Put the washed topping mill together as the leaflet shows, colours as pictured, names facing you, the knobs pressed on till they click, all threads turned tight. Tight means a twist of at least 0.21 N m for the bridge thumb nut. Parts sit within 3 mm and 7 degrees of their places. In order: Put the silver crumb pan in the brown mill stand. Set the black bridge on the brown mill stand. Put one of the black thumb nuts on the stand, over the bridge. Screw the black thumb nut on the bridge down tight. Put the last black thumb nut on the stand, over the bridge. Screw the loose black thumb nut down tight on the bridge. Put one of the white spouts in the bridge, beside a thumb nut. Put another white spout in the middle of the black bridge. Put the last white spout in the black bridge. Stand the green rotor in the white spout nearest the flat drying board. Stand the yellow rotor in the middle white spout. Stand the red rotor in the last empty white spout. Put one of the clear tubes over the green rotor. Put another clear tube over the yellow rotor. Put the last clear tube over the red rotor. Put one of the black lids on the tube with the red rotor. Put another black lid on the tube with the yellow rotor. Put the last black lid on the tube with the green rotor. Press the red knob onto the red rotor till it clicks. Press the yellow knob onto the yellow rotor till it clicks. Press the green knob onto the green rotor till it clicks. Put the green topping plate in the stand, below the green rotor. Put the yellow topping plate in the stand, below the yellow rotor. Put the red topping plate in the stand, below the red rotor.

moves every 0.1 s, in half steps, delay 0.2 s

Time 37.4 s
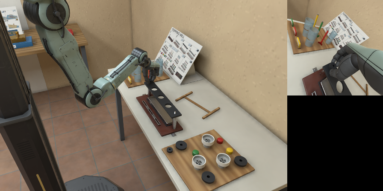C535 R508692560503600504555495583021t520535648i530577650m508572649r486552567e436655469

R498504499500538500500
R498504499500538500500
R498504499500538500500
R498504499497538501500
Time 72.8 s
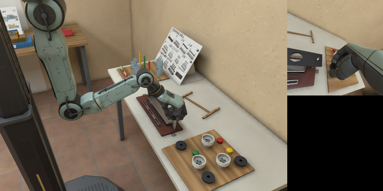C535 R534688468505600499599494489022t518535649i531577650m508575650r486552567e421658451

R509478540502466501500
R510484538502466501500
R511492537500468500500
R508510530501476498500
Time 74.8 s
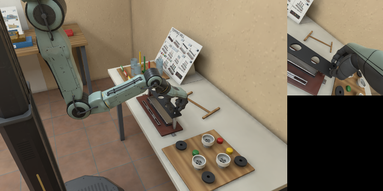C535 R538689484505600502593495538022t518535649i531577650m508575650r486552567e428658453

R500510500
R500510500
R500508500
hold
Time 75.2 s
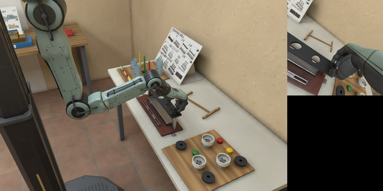C535 R538691484505600502593495538022t520535649i531577650m508574649r486552567e428658453

hold
R499504502500514500500
R497504501500530500500t500509498m500498499
R497504501500538500500
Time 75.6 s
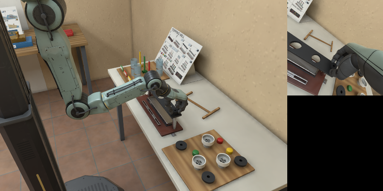C535 R538692484505600502593495537022t520535649i531577650m508574649r486552567e427658453

R499504502500538500500
R500504500500538500500
R500504500500538500500
R500504500499538502500t504509498i499495499
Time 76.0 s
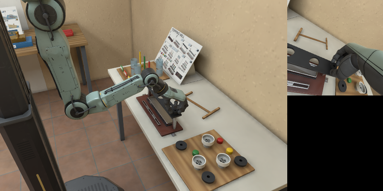C535 R538692484505600501599495513022t518535649i531576650m508575649r486552567e426658453

R500504500499538502500
R500504500498538499500
R499502502498538499500
R501502503499538502500
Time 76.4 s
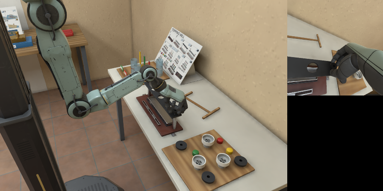C535 R538692484505600500599495488022t518535649i531576650m508575649r486552567e427658454

R502504501499538502500
R502502501500538500500
R502502501500536500500
R502502501499522502500
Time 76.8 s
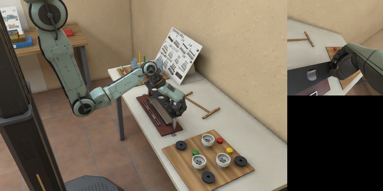C535 R538692484505600498590495457022t519535649i531576650m508575649r486552567e431657457

hold
hold
Rt502507498i499496499
Rt501502500i500499500m500499500
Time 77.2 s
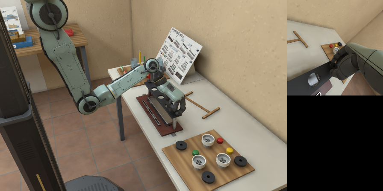C535 R538692485504600497582495443022t518535649i531576650m508575649r486552567e435656459

Rt500499500i500501500m500501500
hold
Rt500499500i500501500m500501500
R500502500i500501500m500502500
Rt500497500i500503500m500504500
Rt501493500i500507500m500507500r500498503
Rt501494500m500506501r500497507
Rt501497500i499504500m500505501r500497509
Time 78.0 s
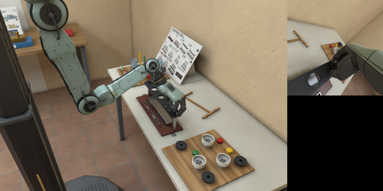C535 R538692485504600497582495443027t518532649i532578650m508578649r486552567e435656459

Rr500498508
Rr500500506
hold
Rr500500502
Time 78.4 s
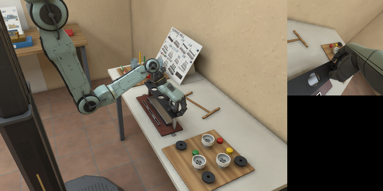C535 R538692485504600497582495443039t519527649i531584650m508584650r486548576e435656459

hold
hold
R503498499502500504500i500501500m500501500
R505498503507500509500
R514498527
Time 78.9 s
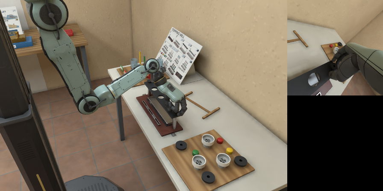C535 R538692485504600497582495443039t519527649i531584650m508585650r487548580e435656459

R520500549501498503500
R501500542500496500500
R477500519500496500500
R474498489500496500500
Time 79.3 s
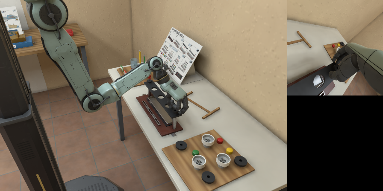C535 R540692490500600500582500443040t519527649i531585650m508586650r487548580e440655463

R481500468500496500500
R479502457500498500500m498494499
R472502460502498501500m498492498
R469500466500496500500m498491498
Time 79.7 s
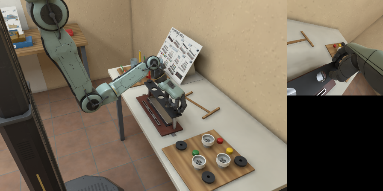C535 R537692490500600500584499446043t519527649i531585650m510592651r487548580e437656461

R470502468
R490502469499498502500i498491498m501500500
R517502471499496502500i499490498m501502500
R542500483500496500500m501503501
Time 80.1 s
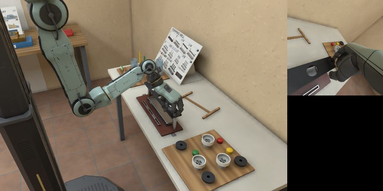C535 R532692482501600500586499449042t519527649i532593651m507583649r487548580e429657456

R555500497500496500500i500500501
R537500512i500502501
R509500524500498500500
R503498530501496498500t504502500
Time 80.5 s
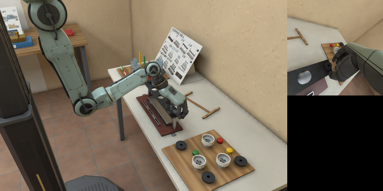C535 R539692479500600500587500451039t519527649i531583649m508586650r487548580e434657457

R511500529501496498500t506502500
R522500522501496498500t507503500
R526500520t507505500
R502500532500498500500t506508500
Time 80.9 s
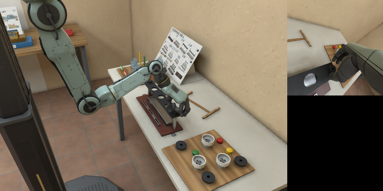C535 R541692483500600500588500453043t515524649i531585650m508586650r487548580e437656459

R474498545500496500500t503508499
R459500534t499502500
R462500513500496500500t497499500
R478500487500496500500
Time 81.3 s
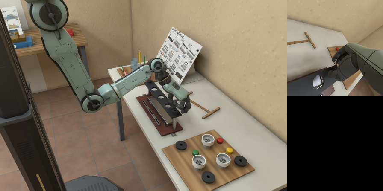C535 R542692489500600500590500455039t523527649i531585650m508586650r487548580e438656461

R487502467500496500500t498498500
R484502456m498493498
R478502455502498501500m498492498
R474502462500496500500m499491498
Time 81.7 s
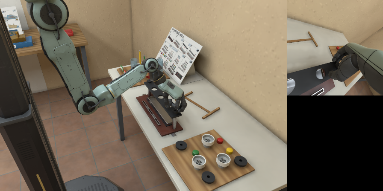C535 R537692490501600500591499459042t520527649i531585650m510592651r487548580e433657458

R474502466499496502500
R493502468i498491499m500501500
R521502473499498502500i499489499
R546502490500496500500i499494499
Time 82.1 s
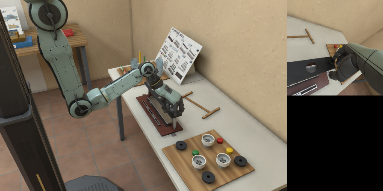C535 R532692481501600500592500462043t520527649i532593651m508583649r487548580e427658454

R556500507500496500500i500500499
R534500517498496499500i500502500
R506500525
R500498528501496498500t503503500
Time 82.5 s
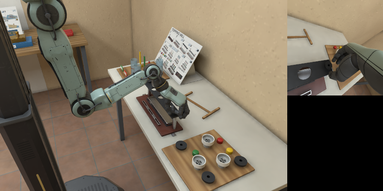C535 R540692479500600500593500464039t520526649i530583649m508585650r487548580e432657456

R508498530t505503500i500501500
R520500526500496500500t506504500
R521500524
R498500531501498498500t505508499
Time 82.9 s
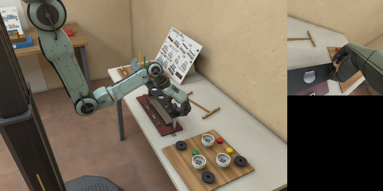C535 R541692484500600500594500467044t516523649i530585650m508585650r487548580e435657458

R468500539501496498500t503508498
R454500527500496500500t499502499
R461498507500496500500t498498500
R479502485500496500500t497497501
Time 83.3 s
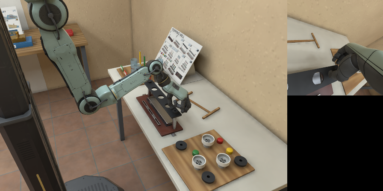C535 R542693490500600500595500469039t522528649i530586650m508585650r487548580e435656459

R491504467
R491504453501498503500m499494499
R483502450501496503500m499492499
R479502457m499492498
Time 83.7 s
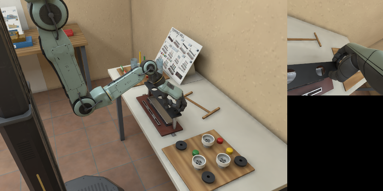C535 R536692490501600500596499472043t520527649i530586650m509591651r487548580e430657456

R480502463499498502500i499495500m500495499
R499502469499496502500i499490499m500501500
R520502474i499489499
R520500486
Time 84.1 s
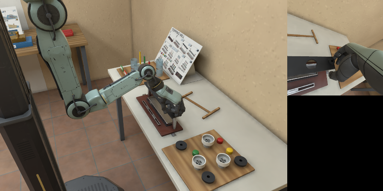C535 R533692481500600500597500475043t519526649i531593651m508583649r487548580e425658453

R509500496i500501500
hold
hold
R525498508501498498500
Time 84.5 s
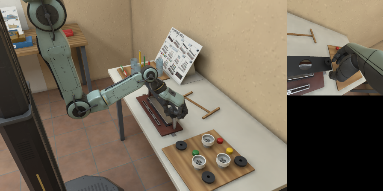C535 R536693477499600500597501476039t519526649i530583650m508585650r487548580e427658453

R546496516500496500500
R533496522500496500500
R505500526500496500500
R494500529499496497500t503502500
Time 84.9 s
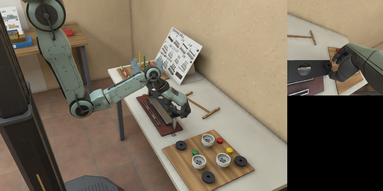C535 R541692479500600500597500477040t519526649i531585650m508585650r487548580e432657455

R501498531501496498500t506503500
R513500529
R519500527500498500500t506505499
R493500531500496500500t505507499
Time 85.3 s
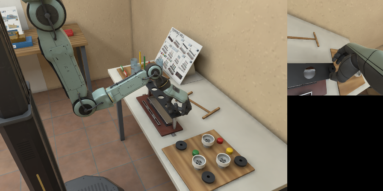C535 R541692484500600500598500481043t516523649i531585650m508585650r487548580e433657456

R463500536501496498500t503508499
R452500523501496498500t500502500
R460500502500496500500t498499500
R480500479500496500500
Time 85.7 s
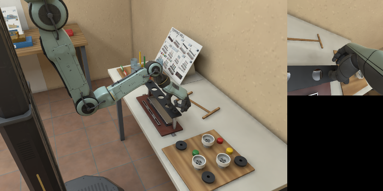C535 R540692491500600500599500483039t522528648i531585650m508585650r487548580e433657457

R498502464499496502500
R498504452m499493498
R490502450501498503500m499491498
R484500456m499491498
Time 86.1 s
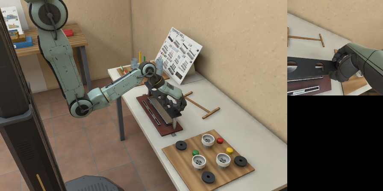C535 R535692489501600500599499487043t520527648i531585650m509592651r487548580e428657455

R485502459500498500500
R505504468500496500500i498490499m500501501
R527502481i499489499m500503501
R547500502497496501500
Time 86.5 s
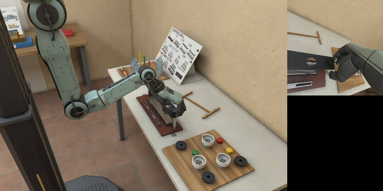C535 R533692480500600500599500489042t520527648i531593651m508583649r487548580e424658452

R552500521i500501500
R528500528500496500500
R498500527
R491498527501496498500
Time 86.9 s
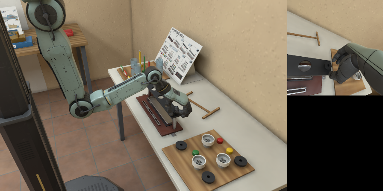C535 R540692479500600500600500492038t520527648i530582650m508585650r487548580e431657454

R497498529t505502501
R511500529500496500500t506503501
R513502529500496500500t506505500
R487500530t505508500
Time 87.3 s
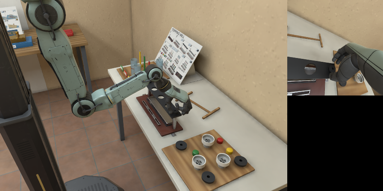C535 R541692484500600500600500494043t516524648i530585650m508585650r487548580e432657455

R458500529501498498500t503509499
R450500515501496498500t499502500
R461500496500496500500t498499500
R484500479502496501500
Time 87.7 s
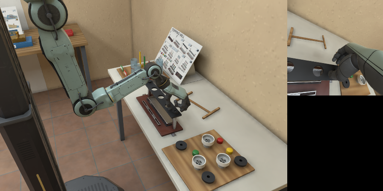C535 R538693491500600500600500497038t522528649i530585650m508585650r487548580e431657456

R501502466501496503500t498498500
R504504454499498502500m499493499
R498502448499498502500m499491498
R492502451500498500500m499491498
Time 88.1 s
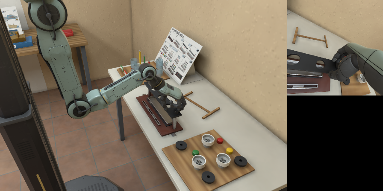C535 R535692489501600500600499501042t520528649i530585650m509592651r487548580e426658454

R490502457500498500500
R508502470499496502500i499491499m500501500
R530502485i499490499m500503501
R546500508500496500500
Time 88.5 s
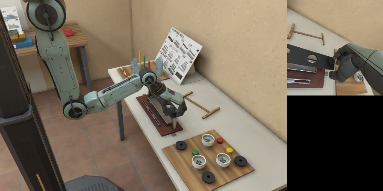C535 R534692479501600501600499503042t519527649i531593651m508583649r487548580e423658452

R547500527500496500500i500499500
R523500532498496499500i500502500
R497500526498496499500
R488498525t503502500
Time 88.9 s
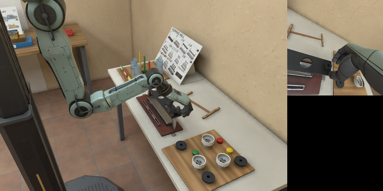C535 R542693480500600500600500506039t519527649i530583650m508585650r487548580e432657454

R493500528501498498500t506502500
R505500531503496499500t507503500
R508500530502496501500t507505499
R484500528500496500500t505508499
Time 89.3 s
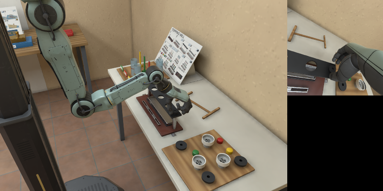C535 R541693485500600499600500509044t515523649i530585650m508585650r487548580e432657455

R457500526t503508499
R461500514t499502500
Rt498499500
Rt497497500
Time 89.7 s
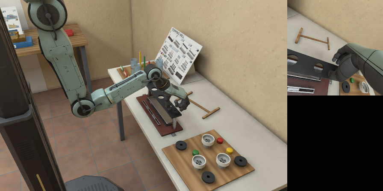C535 R538693492500600500599500512038t522528648i530585650m508585650r487548580e430657455

hold
hold
hold
R497498501
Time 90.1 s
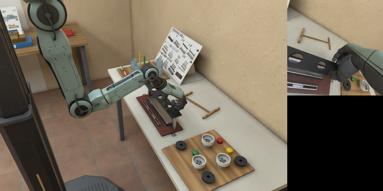C535 R536693492500600500599500512040t520527648i530585650m508585650r487548580e428657454

hold
R500500500
hold
hold
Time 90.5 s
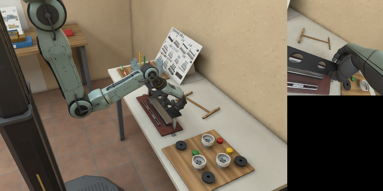C535 R536693492500600500599500511040t520526648i530585650m508585650r487548580e428657454

R485498494500498500500
R475498483500496500500
R487500474500496500500
R504502465500496500500
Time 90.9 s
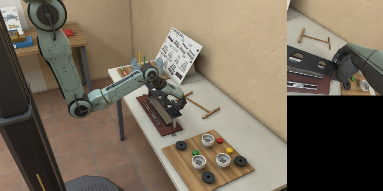C535 R534692492500600500599500512040t520526648i530585650m508585650r487548580e427658454

R510502455m499492498
R506502450499498502500m499490497
R498502452499498502500m499490497
R495502458499498502500
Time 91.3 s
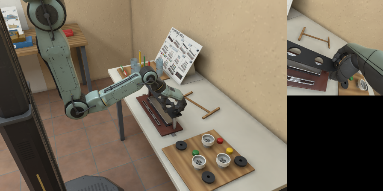C535 R534692487501600500599499516044t520526648i530585650m509593651r487548580e425658453

R512504472499496502500i498490499m500501500
R531502490i499489499m500503501
R545500515498496499500
R544500532i501500500
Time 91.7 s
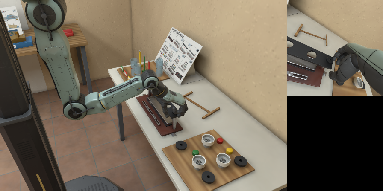C535 R535692478500600501598500518042t520526648i531591650m508582648r487548580e425658452

R518500533500496500500i500502500
R492498525500496500500i500503500
R483500525
R490500529501496498500t504502500
